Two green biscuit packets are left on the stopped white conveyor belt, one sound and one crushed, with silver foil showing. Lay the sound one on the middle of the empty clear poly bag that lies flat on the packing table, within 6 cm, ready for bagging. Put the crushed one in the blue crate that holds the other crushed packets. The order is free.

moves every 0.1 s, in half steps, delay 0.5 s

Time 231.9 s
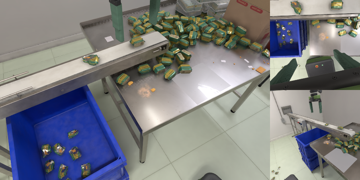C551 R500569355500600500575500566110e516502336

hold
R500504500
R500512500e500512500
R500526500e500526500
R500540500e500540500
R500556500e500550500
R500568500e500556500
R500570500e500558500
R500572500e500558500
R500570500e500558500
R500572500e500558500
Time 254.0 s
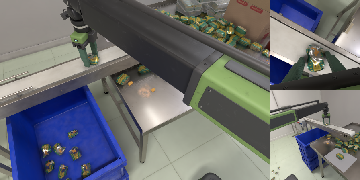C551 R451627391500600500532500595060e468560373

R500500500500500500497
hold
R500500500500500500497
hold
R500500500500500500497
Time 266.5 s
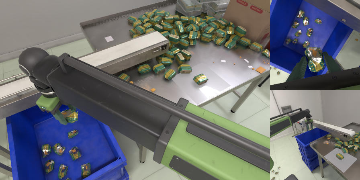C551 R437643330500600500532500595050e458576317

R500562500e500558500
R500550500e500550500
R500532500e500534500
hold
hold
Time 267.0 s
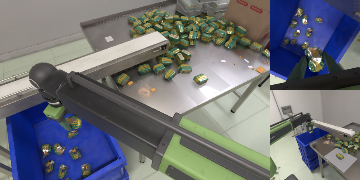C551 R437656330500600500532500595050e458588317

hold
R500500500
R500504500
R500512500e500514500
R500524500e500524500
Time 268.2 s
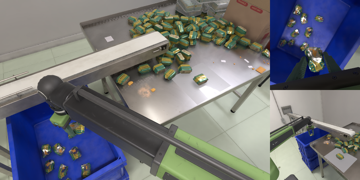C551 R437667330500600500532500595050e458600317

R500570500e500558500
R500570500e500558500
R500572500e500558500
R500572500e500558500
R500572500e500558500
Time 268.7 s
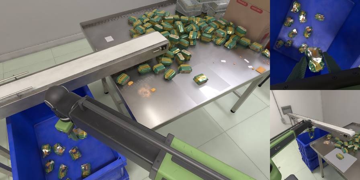C551 R437681330500600500532500595050e458612317

R500572500e500558500
R500572500e500558500
R500570500e500558500
R500570500e500558500
R500572500e500558500
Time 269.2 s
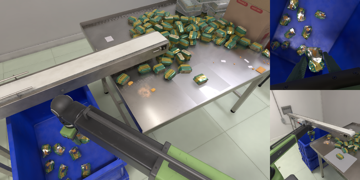C551 R437692330500600500532500595050e458625317

R500570500e500558500
R500570500e500558500
R500570500e500558500
R500570500e500558500
R500570500e500558500
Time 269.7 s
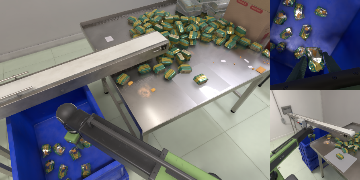C551 R437705330500600500532500595050e458637317

R500570500e500558500
R500568500e500558500
R500562500e500558500
R500552500e500552500
R500538500e500538500
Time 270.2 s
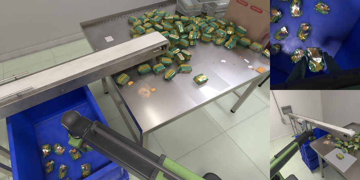C551 R437717330500600500532500595050e458650317

R500520500e500522500
R500508500
hold
hold
R500500500500500500530
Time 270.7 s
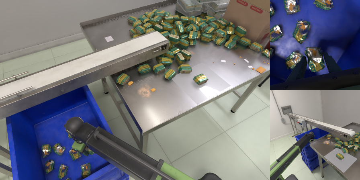C551 R437728330500600500532500595050e458661317

hold
hold
hold
hold
hold
hold
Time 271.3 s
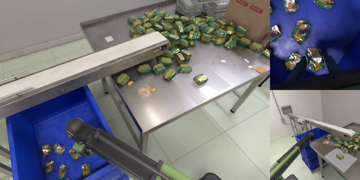C551 R437729330500600500532500595063e458662317

hold
R500498500
R500492500e500492500
R500480500e500480500
R500468500e500468500
R500454500e500456500
R500442500e500448500
R500432500e500444500
R500428500e500442500
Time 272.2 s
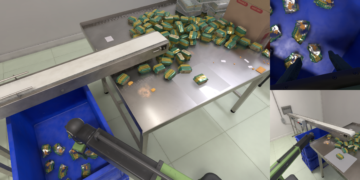C551 R437729330500600500532500595080e458661317

R500428500e500442500
R500428500e500442500
R500430500e500442500
R500428500e500442500
R500428500e500442500
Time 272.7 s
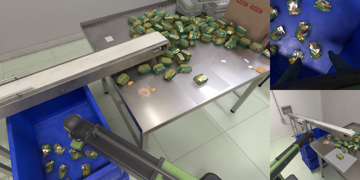C551 R437718330500600500532500595080e458651317

R500428500e500442500
R500428500e500442500
R500430500e500442500
R500428500e500442500
R500430500e500442500
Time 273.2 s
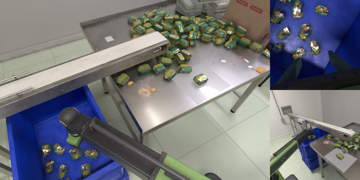C551 R437706330500600500532500595080e458638317

R500430500e500442500
R500430500e500442500
R500430500e500442500
R499430502e500442500
R499430502e500442500
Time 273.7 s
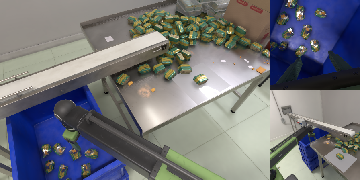C551 R437693330500600500532500595080e458626317

R500436500e500442500
R500444500e500444500
R500458500e500458500
R500476500e500476500
hold
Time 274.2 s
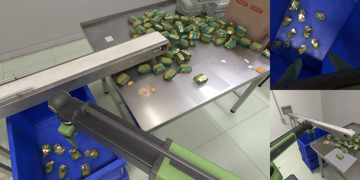C551 R437681330500600500532500595080e458613317

hold
hold
hold
hold
hold
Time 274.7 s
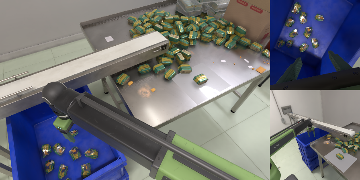C551 R437672330500600500532500595080e458605317

hold
hold
hold
hold
hold
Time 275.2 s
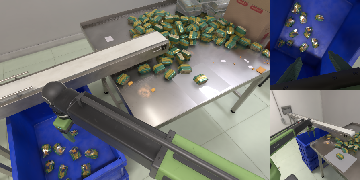C551 R437672330500600500532500595080e458605317

hold
hold
hold
hold
hold
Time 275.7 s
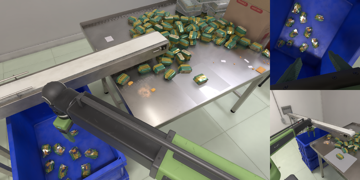C551 R437672330500600500532500595080e458605317

done
